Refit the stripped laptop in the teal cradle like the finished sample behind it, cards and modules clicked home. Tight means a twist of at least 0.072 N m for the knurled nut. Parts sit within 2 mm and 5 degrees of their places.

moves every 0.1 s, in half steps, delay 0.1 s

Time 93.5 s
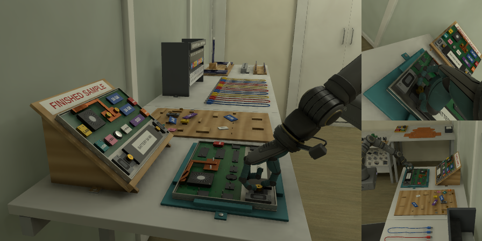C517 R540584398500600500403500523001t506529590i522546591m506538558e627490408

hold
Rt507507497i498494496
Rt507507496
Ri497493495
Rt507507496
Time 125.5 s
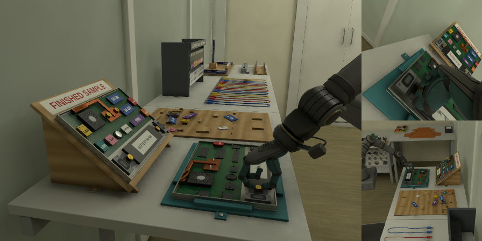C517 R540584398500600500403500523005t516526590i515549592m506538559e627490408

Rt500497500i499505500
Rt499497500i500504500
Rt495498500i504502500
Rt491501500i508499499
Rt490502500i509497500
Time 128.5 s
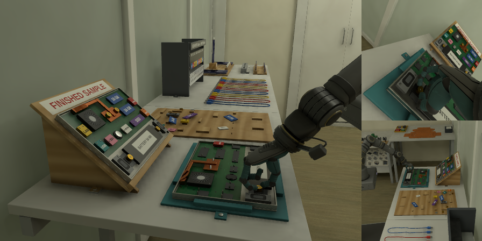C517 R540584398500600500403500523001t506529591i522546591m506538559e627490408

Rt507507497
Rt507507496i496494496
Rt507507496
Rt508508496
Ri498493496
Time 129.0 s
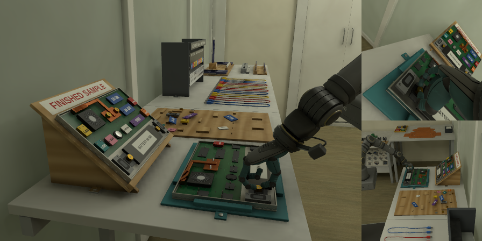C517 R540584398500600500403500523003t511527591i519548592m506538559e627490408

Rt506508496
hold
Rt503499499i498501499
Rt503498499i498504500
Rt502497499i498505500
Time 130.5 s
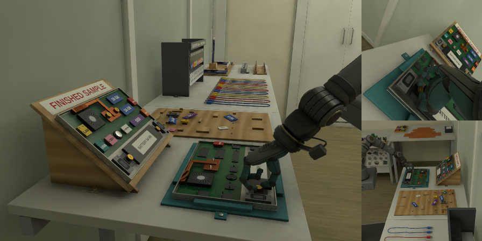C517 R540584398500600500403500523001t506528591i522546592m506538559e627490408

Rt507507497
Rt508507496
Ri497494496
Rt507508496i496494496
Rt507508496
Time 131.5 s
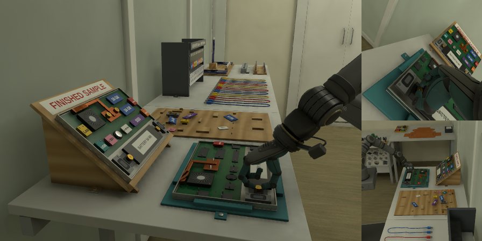C517 R540584398500600500403500523006t515526590i515550592m506538559e627490408

Rt496498500i503503500
Rt492500500i508499500
Rt489502500i509496500
Rt492503500
Rt498505500i501494499
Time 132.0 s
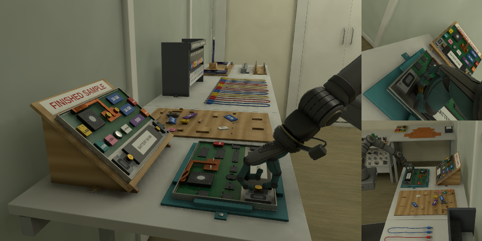C517 R540584398500600500403500523007t506525590i523552591m506538559e627490408

Rt504508499i496492498
Rt507510498i495490497
Rt507507498i496493497
hold
Rt507506497
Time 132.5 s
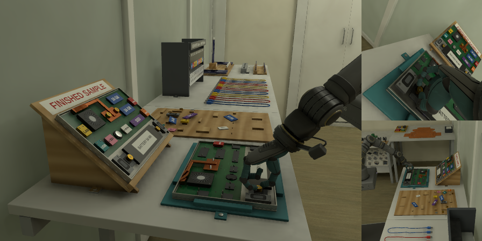C517 R540584398500600500403500523001t507529591i523546592m506538559e627490408

Rt508506496i496494496
Rt508507496i495494496
Rt508507496i495494496
Rt507508496
Rt507509496i499492495
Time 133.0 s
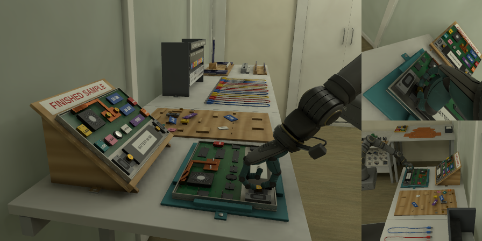C517 R540584398500600500403500523004t511526591i517549593m506538559e627490408

hold
Rt503500499i499501499
Rt503498499i500504499
R500502502
Rt498498500i502503500
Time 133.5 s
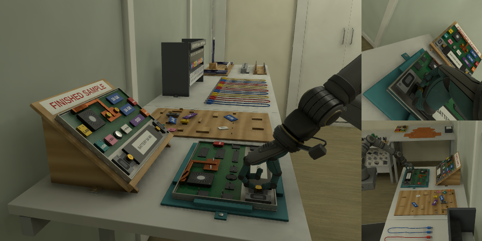C517 R540584398500600500403500523007t516525590i515552592m506538559e627490408

Rt493499500i506501500
Rt490501500i509498500
Rt490502500i507497500
Rt496504500i503495499
Rt502507499i498492498
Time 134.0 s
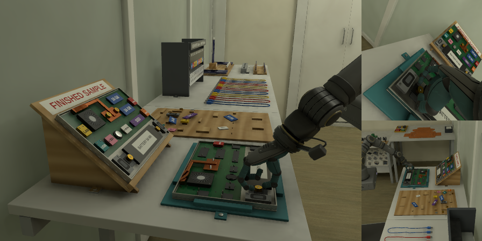C517 R540585398500600500403500523007t505525590i524551592m506538559e627490408

Rt506510498i495490497
Rt507507498i495492497
hold
Rt507506497
Rt508507497i496494496
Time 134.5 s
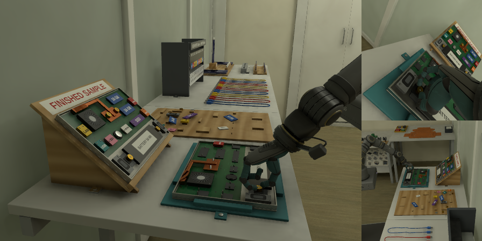C517 R540584398500600500403500523001t507528591i522546592m506538559e627490408

hold
Rt508507497i496494496
Rt508507496
Rt508508496i497493495
hold
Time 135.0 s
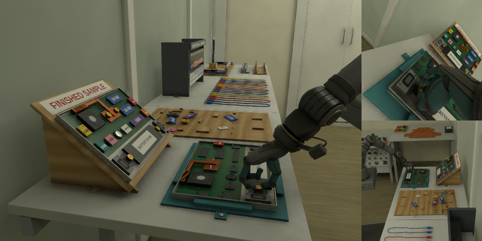C517 R540584398500600500403500523003t510527590i518549592m506538559e627490408

Rt505508497i499493496
Rt505504498i500496497
Rt505499499i499502499
Rt505497500i499505500
Rt503497500
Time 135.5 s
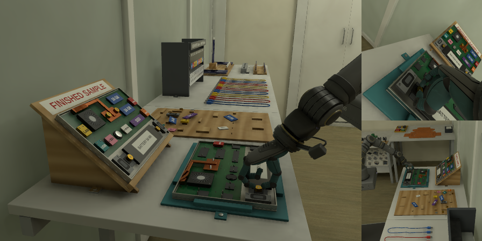C517 R540584398500600500403500523005t514526590i515550591m506538559e627490408

Rt500497500
Ri500501500
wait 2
Rt499500501i500502500m500499503
Rm500499504
hold
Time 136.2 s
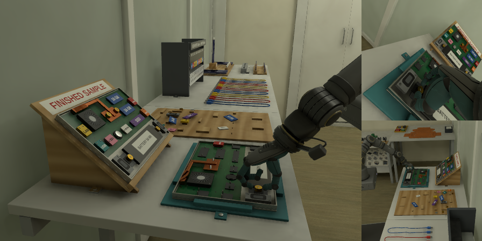C517 R540585398500600500403500523011t515523590i515555592m506537561e627490408

hold
R500500502500492500500
R500500502500480500500
R500500502500458500500
R500502502500440500500
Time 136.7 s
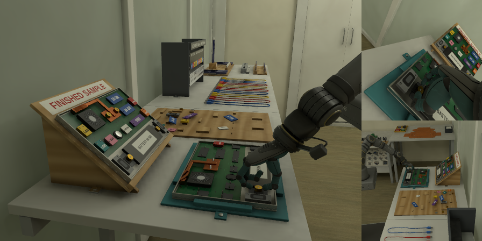C517 R540585398500600500401500515011t515523591i515556592m506537562e626488409

R500502500500426500500
R500500500498422500500
R500496498498432500500
R498494498498446500500
R498496500498466500500
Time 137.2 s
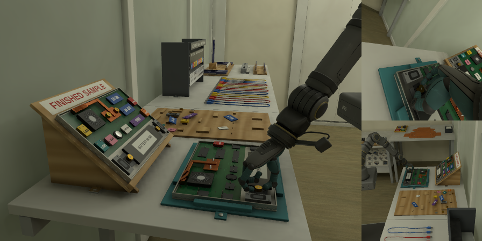C517 R540585398500600500404500471010t515523591i515556592m506537562e612478425

Rt499499500
Rt499499500
hold
hold
hold
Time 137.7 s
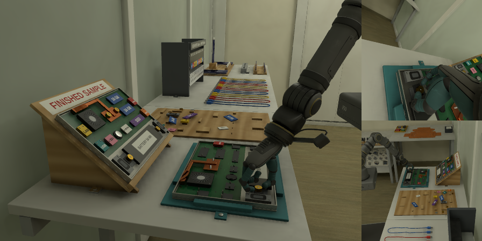C517 R540585398500600500407500464011t515523590i515556592m506537562e609477429

Rt500505500i500495500
R502498500
Ri500495500
Rt500500499i500498499
Rt501510494i502489493m500500498
Rt502518489i504482487m500500497
Rt502515493i503486491
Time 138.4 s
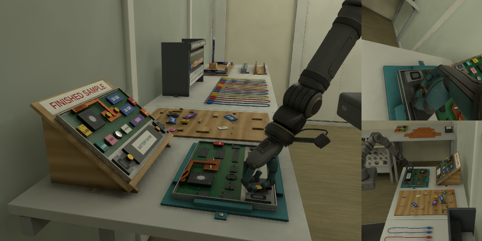C517 R540585397500600500407500464005t514527590i515551591m506537561e609477429

Rt502514493i503486492m500500497
Rt502513494i503487493
Rm500500497
Rt502516492i503484490
Rm500500497
Rt502512493i503487492
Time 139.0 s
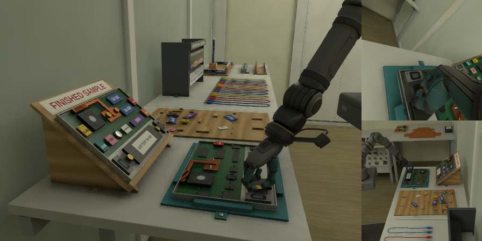C517 R540585398500600500407500464004t515527590i516550592m506537556e609477429

Rt501515492i502485490m500500498
Rt502514492m500500498
R500502502500508500500t502516492m500501498
R500502502500522500500t501513493i502487492
R500502502500536500500t502516492i503485490
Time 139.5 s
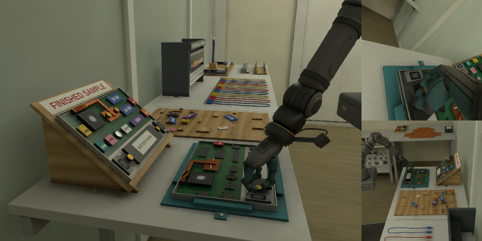C517 R540585398500600500406500465004t515527590i516550592m506537553e610477427

R500502502500546500500t502518490i502483488
R500502502500550500500t503520488i503481486
R498500504500552500500t505522486i505479484
R498500504500554502500t505524483i505477481
R498500504500554502500
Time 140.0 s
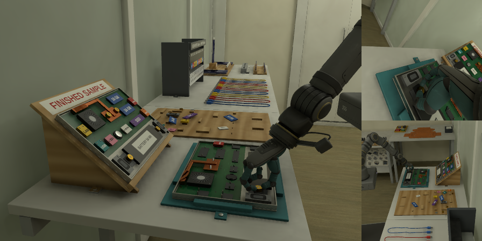C517 R540585397500600500400500493005t513527590i516550592m506538553e621483414

R498500504500554502500t506524484i505477482
R498500502500552500500t507523484i505478482
R498500502500552500500t507522485i504479483
R500500502500554500500t507520487i504480485
R500500502500554502500t508519488i504482487
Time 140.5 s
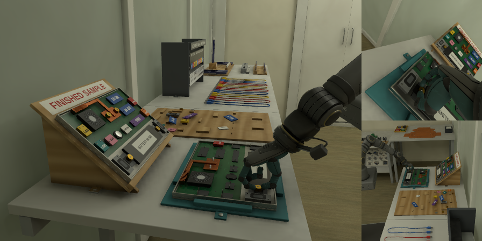C517 R540585398500600500404500527004t510527590i516550592m506538553e629493406

R500500502500554502500t508518489i503483488
R500500504500552502500t509517490i503484489
R500500504500552500500t509516491i503485490
R500500504500546500500
R500500504500538500500t509515491i503486491
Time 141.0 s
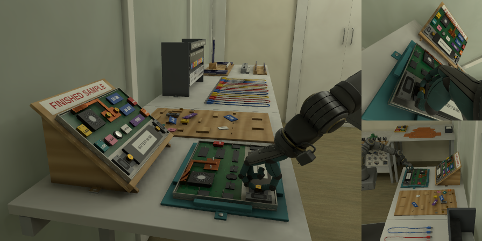C517 R540585397500600500418500558004t512527590i516549592m506538553e630502404

R500500504500528500500i502487492
R503500506500522500500
R503498506500520500500t506517491i503486491
R500500504500518500500t505519490i502484490
R500500504500516500500
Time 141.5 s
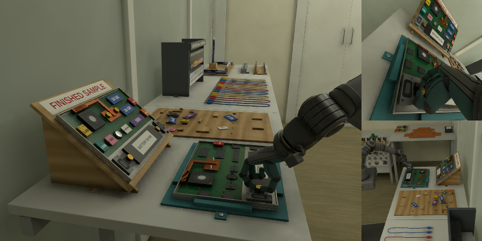C517 R540585397500600500430500571004t513527590i516549592m506538553e628505404

hold
Rt506517491i502485491
Rt506516491i502486491
R502500504t507515492i502487492
Rt506514493i501488493
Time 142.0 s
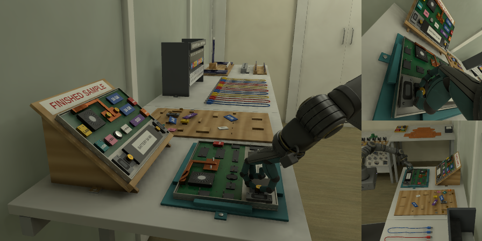C517 R540585397500600500434500575003t513527591i517548592m506538553e627506404

Ri501489493
hold
Rt505513493
Rt504512494i499489493
hold
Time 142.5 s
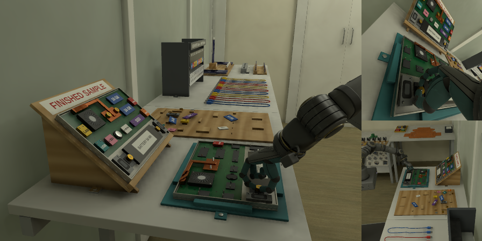C517 R540585398500600500434500575003t516528591i519548592m506538553e627506404

Rt502509496i499490494
Rt497503499i501492495
Rt496500500i501494497
Rt497498501i501496498
Rt497497501i501497498
Rt497496502i500498499
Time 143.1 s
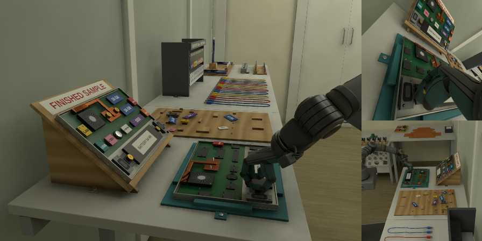C517 R539585398500600500434500575000t518536587i516546591m506538553e627506404

Rt497495503i500499499m500500502
R502498502i500499499m500499503
Rm500499503
Rm500499502
Rt497497502i500497499m500500502
R502500502
R500498502
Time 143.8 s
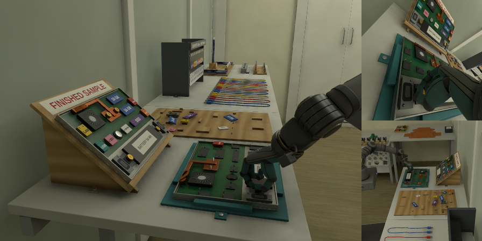C517 R539584398500600500434500575000t517534588i516546592m506537557e627506404

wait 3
R502500502t498499501
Rt498496502i500502500m500500502
Rt498491502i499508500m499501503
Rt498489502i499510500
Rt498489502i499508500m500500502
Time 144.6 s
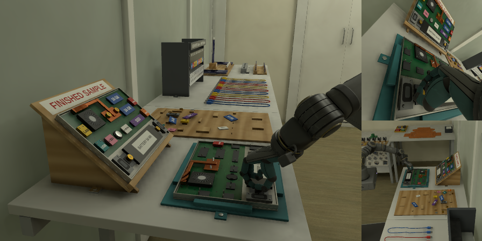C517 R539584398500600500434500575000t517531589i515550591m505537559e627506404

Rt497492501
Rt499498500m500500501
Rm500499502
R500498502500498500500
R502500502500492500500
R504502504500484500500
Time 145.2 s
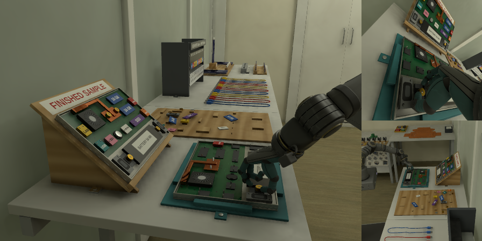C517 R540585398500600500434500575011t514523590i515556591m505536562e627506404

R506502501500468500500
R504500502500450500500
R504498502500432500500
R502498504500416500500
R504500504500408500500
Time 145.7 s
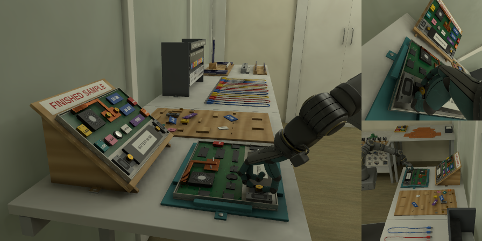C517 R540585398500600500416500554011t514523590i515556591m505536562e630498404

R505500506500402500500
R504500504500402500500
R504498502500404500500
R502496500498412500500
R502494498498426500500
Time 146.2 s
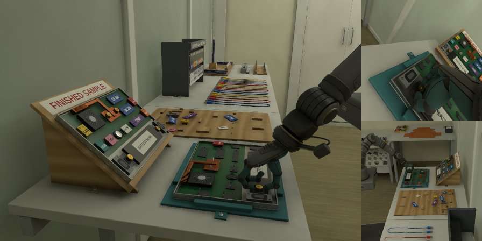C517 R541586399501600501400501495011t515523590i515556591m505536562e619481417

R500494500498446502500
R500494500498462502500
hold
Rt499500501
hold
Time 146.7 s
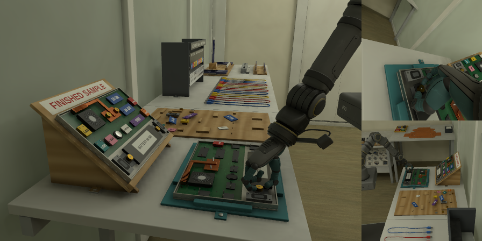C517 R541585398499600500407499464010t515523590i514556591m505536562e610476428

hold
hold
R498500502t500503500i501496500
R496500502t500504500i501495500
Rt500504500i500495500
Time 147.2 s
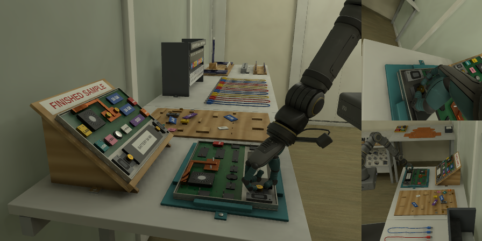C517 R541585398500600500407500464007t515526591i515553592m505536562e610477428

Ri499500500
Rt500500499
Rt501508495i502489495m500500499
Rt502518488i504479486m500500497
Rt503522485i505477483
Rt502519489i504481487m500500497
Rt501517490i503482488m500500497
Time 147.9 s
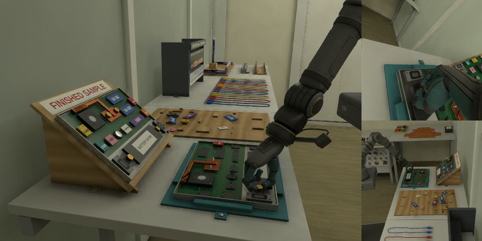C517 R541585398500600500407500464004t515527590i516551592m505536560e610477428

Ri503483488
R500500502500506500500t501512493i502486492m500500497
R500500502500518500500t501513492i502485491
R500502500500534500500t501516490i502483488m500500497
R500502500500544500500t501518488i501481486
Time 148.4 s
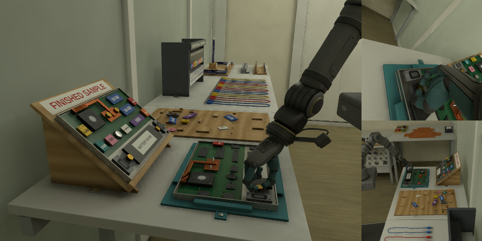C517 R541585399500600500405500468004t516527590i518551592m505536556e612477425

R500500500500550500500t503521486i502479484m500501498
R498500504500550500500t505523484i504478482
R498500504500552500500t506524483i505477481m500501499
R498500504500552500500t506523484i504478482
R498498504500550502500t507522485i504479484
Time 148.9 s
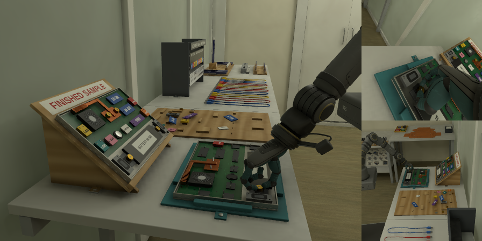C517 R541585398500600500400500499004t511528590i516550591m505537553e623485412

R501498506500540502500t508521486i504480485
R501498506500530502500t508519487i503481486
R501498506500524500500t508518488i503482487
R500498502500496500500i503483488
hold
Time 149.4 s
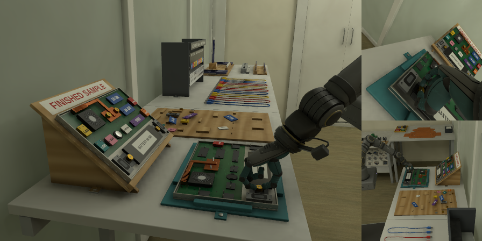C517 R541585398500600500402500521003t510528590i516550591m505538553e628491407

hold
Rt508518488
hold
hold
Rt508517489i503484489
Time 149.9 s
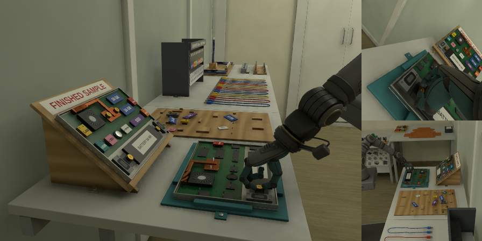C517 R541585398500600500401500516004t511528590i516550591m505538553e627489408

hold
hold
Rt504510495i501491495
Rt500501500i500499500
Rt499499500i500501500
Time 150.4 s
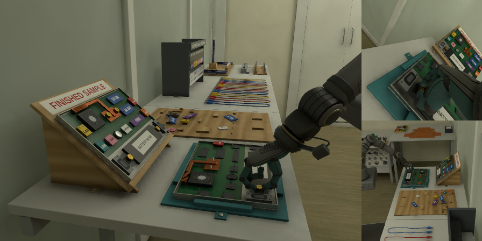C517 R541585398500600500401500516004t512527590i515550592m505538553e627489408

Rt499498500i500502500
Rt500497500i500502500
Rt500497500i500503500
Rt501493500i499507500m500499503
Rt502493500i499508500m500500505
Rm500500505
